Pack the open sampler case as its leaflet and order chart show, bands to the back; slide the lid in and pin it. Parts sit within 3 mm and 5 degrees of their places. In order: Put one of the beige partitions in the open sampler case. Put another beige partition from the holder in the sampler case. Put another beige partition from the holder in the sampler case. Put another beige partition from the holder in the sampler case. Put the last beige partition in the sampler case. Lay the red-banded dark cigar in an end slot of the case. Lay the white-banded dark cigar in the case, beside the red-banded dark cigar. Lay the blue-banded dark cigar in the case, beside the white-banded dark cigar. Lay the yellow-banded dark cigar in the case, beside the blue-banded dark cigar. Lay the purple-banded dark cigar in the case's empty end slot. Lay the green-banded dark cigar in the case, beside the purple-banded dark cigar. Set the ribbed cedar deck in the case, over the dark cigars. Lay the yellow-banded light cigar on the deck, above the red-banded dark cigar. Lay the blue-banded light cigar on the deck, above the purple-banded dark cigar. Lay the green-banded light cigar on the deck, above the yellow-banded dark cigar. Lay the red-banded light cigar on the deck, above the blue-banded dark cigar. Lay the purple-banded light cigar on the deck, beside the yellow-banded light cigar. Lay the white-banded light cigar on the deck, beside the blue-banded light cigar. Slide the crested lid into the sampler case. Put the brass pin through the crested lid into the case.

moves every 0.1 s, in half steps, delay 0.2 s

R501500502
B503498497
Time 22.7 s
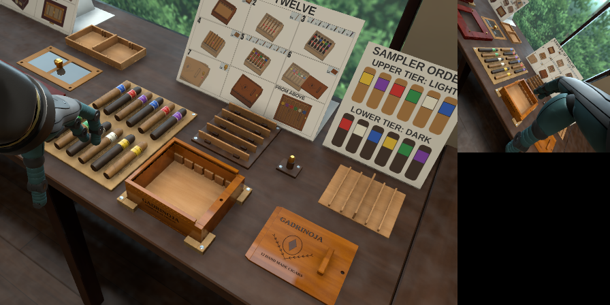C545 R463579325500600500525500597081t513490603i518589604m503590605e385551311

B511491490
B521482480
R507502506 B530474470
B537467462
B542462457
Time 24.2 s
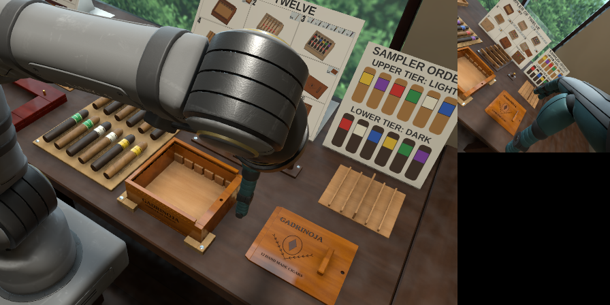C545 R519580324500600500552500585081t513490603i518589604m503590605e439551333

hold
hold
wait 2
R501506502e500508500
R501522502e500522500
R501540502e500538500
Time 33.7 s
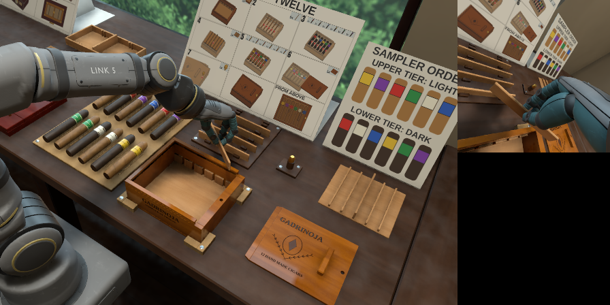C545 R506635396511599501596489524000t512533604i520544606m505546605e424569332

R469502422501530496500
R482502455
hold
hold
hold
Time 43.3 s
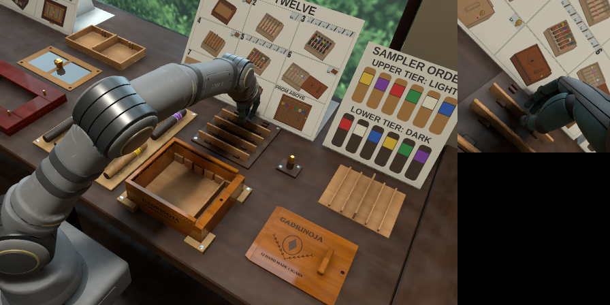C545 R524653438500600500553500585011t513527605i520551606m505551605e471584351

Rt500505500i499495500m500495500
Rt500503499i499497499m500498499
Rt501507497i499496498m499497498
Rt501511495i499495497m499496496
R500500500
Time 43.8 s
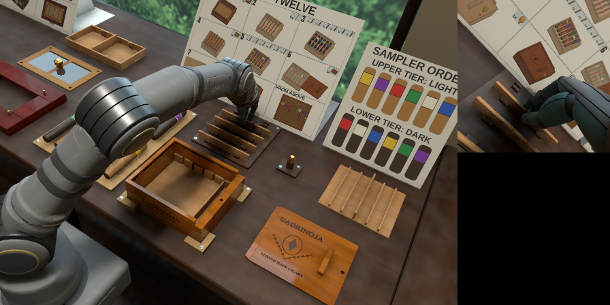C545 R524654438500600500553500585001t513531605i520545606m506545606e472585352

Rt501511496i498493497m500494497
Ri498493498e488494511
Re480490517
R500498500e475488520
R499478498500502500500e475486514
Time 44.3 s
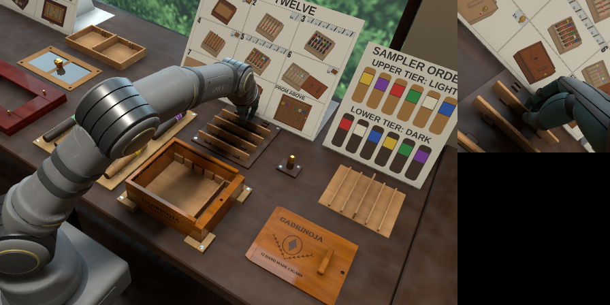C545 R524655438500600500553500585000t513533604i520545606m506545605e471585352

R499452496500506500500
R493424488499516502500
R485410479499528502500
R473416463499538502500
R460434444499544504500
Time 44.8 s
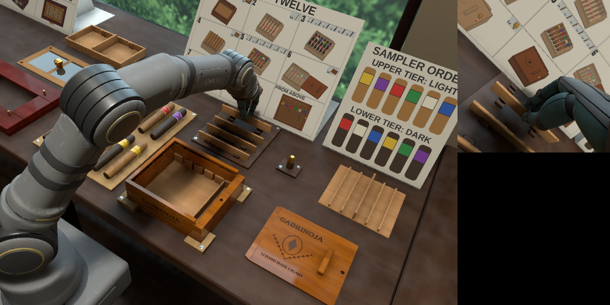C545 R523649438500600500555500583000t513533604i520544606m506545605e466581354

R449458426499548504500
R438478415499548504500
R434492407499548504500
R430498404499548504500
R429500402497548503500
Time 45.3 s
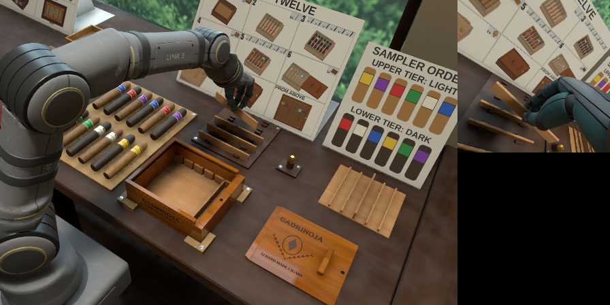C545 R515636426498600500578502563000t513533604i520544606m506545605e449572349

R428500404497548503500
R431500402496548505500
R431500402496546505500
R431500402496546505500e399516462
R430502404494548505500
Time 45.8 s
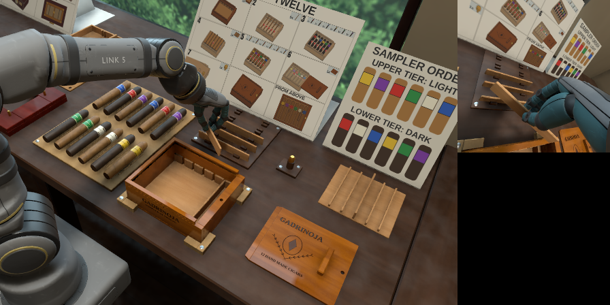C545 R500636407496600501594504533000t513533604i520544606m506545605e427569339

R438512415494546507500
R450524431495544509500
R466536459497540510500
R478546483498538508500
R485546502499540504500
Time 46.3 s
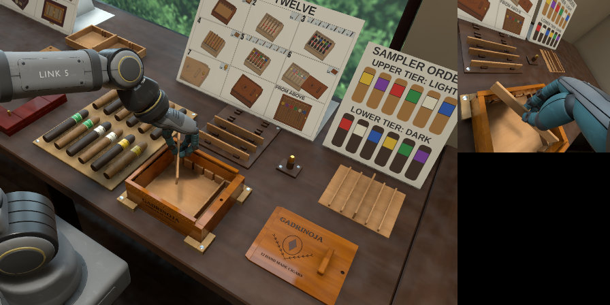C545 R487637388493600501600507501000t513533604i520544606m506545605e408573332

R485542508499542502500
R485534510499542502500
R485528510499536502500
R489518507500526500500
hold
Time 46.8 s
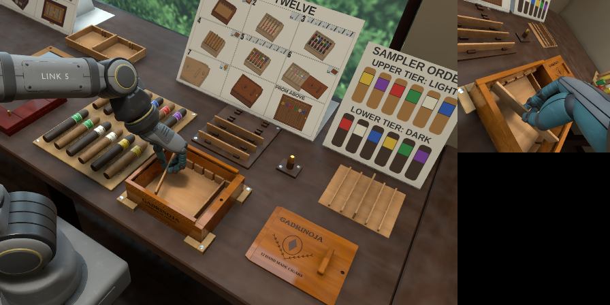C545 R482646387490599503596510472000t513533604i520544606m506545605e409572336

hold
hold
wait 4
R504500501
hold
hold
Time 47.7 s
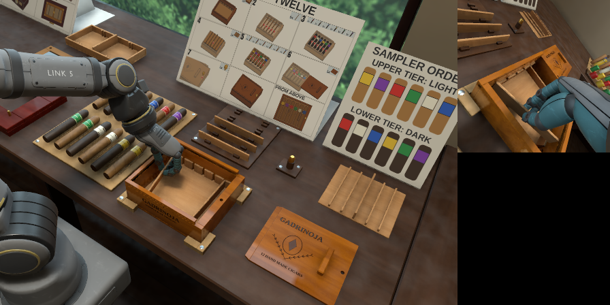C545 R481648388491599504592510462000t513533604i520544606m506545605e411572338

hold
R500500500497510495500
R499502502495520490500
R499502502495528488500
R499504502495528488500
R499504502497520491500
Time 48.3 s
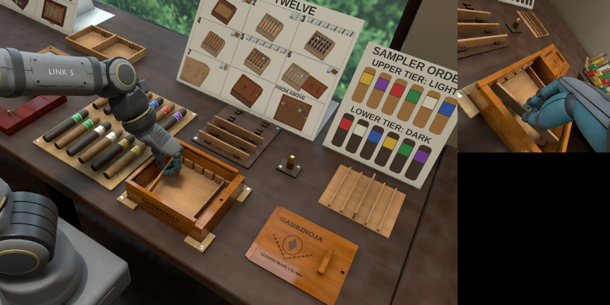C545 R481648388493600503590508457000t513533604i520544606m506545605e412571339

R499506502497512495500
R500506500
R502508501
R502506501
hold
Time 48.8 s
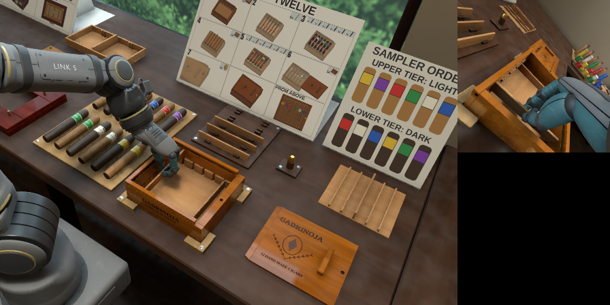C545 R481649388499600501584502446000t513533604i520544606m506545605e414571341

hold
hold
R502506499506500508500
R505512497511500518500
R505518497517500526500
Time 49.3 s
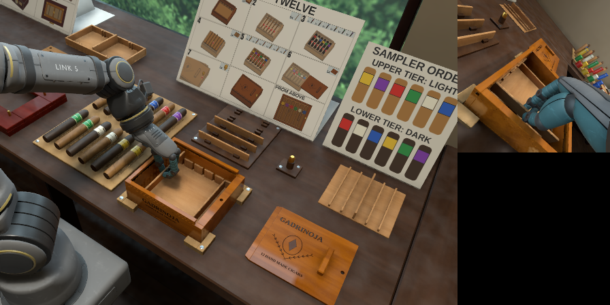C545 R481650388499600502584502445000t513533604i520544606m506545605e415571342

R505522497520500531500
R504522499519500528500
R504522499516500523500t501508498i499495498m499496498
R502516501510498515500t500503499i500498499m500499499
Rt500500499i500501500m500501500
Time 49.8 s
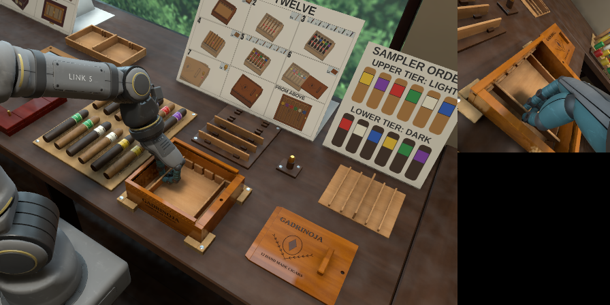C545 R481654388481597513581523447000t513532604i520544606m506545605e418570341

R500504500t500500499i500502500m500502500
Rt500499499i500502500m500502500
Rt500498500i500503500m500503500
Rt500496500i500504500m500504500
hold
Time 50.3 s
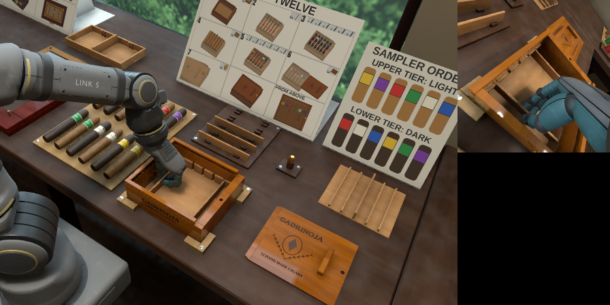C545 R480655388476596516581529448004t512530604i521547606m506547605e419570341

Rt500499500i499504500m500503500
R504482499
R511452499
R522426509502498501500
R537412530502492499500
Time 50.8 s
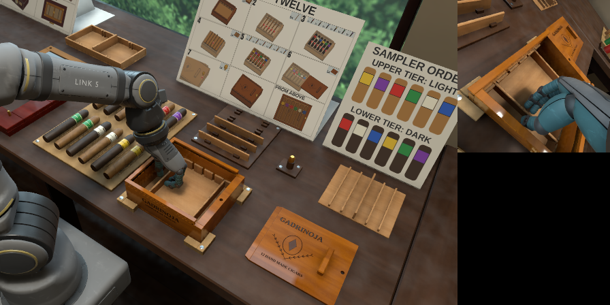C545 R481654388476596516581529448012t512527604i520552606m506551605e419570340

R547422545502482494500i500499499
R547444552503470490500
R544468550504460487500
R540482549506454485500
R538490547505452485500
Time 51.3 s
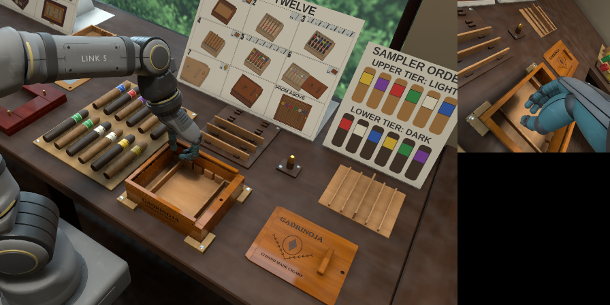C545 R488639394477596515587527458011t512528604i520551605m506551605e422569341

R538496547505452485500
R539500545504452487500
R539502545504452487500
R539504545504450487500
R537506544504450487500
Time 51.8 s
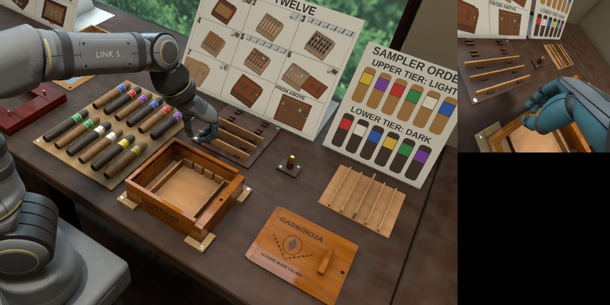C545 R496638404483598511598518491011t512528604i520551605m506552605e427569341

R537508544502450486500
R537508544501452488500
R539508545501452488500
R537510544501450488500
R537512544501450488500
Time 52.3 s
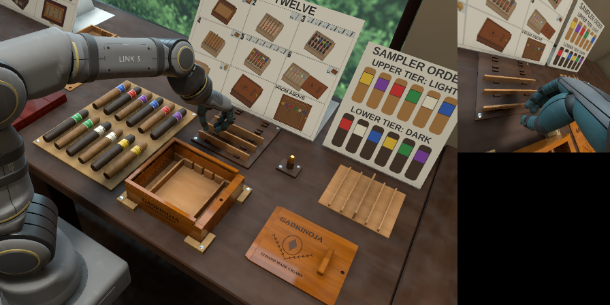C545 R504639413488599507596510526011t512528604i520551605m506552605e435569343

R538514542499450489500
R538514542499450489500
R538516542498450491500
R537516544498450491500e572522504
R537518544498450491500e577528502
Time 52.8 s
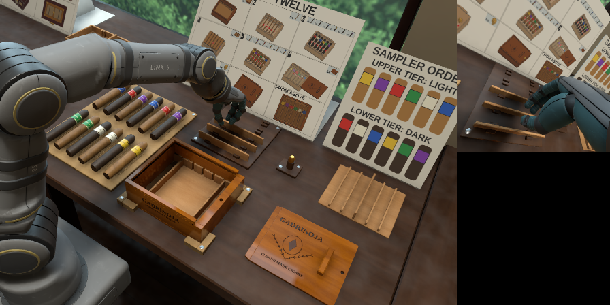C545 R512642422494600503581503559011t512528604i520551605m506552605e445571345

R534518539498454491500e575530501
R530518534498458491500
R522516525498468493500
hold
hold
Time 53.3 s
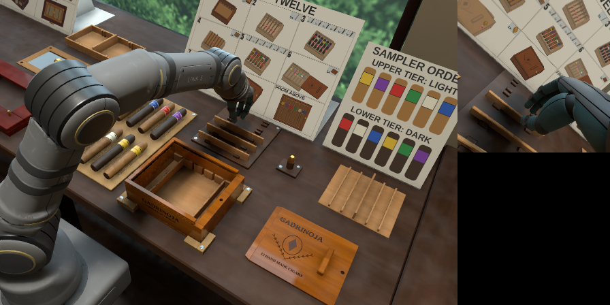C545 R518645430499600500557500582011t512528604i520551605m506552605e460576346

hold
hold
R500520500
R498540499499502502500
R498548499
R500540500t500501500i500499500m499498500
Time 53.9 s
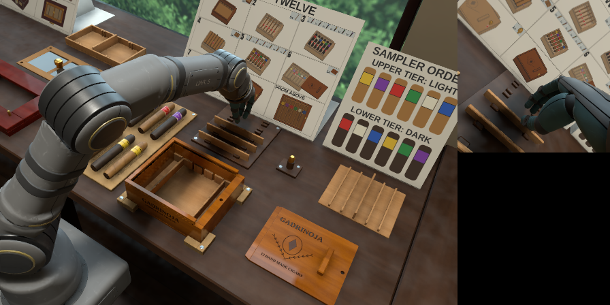C545 R520647431501600500553500585011t512528604i520551605m506552605e464578347

R500524500t500503500i500497500m499495500
R501512498500498500500
Rt500503500i500497500m500495500
Rt500503500i500497500m500495500
Rt500503500i500497500m500495500
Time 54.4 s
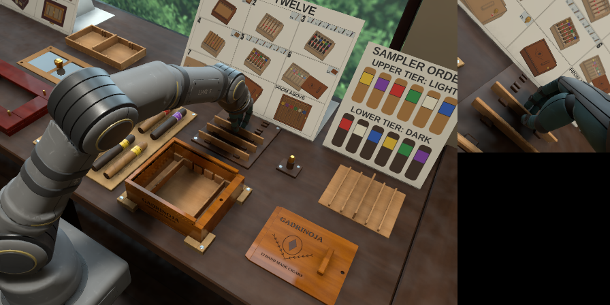C545 R519654431500600500553500585006t513530604i520549605m505548605e466579348

Rt500499501i500496501m500501500
Rt500498500i500496500
R500500500t500502500i500498500m500498499
Rt501507498i499499498m500495498
Rt501511497i499497498m500493498e489496509
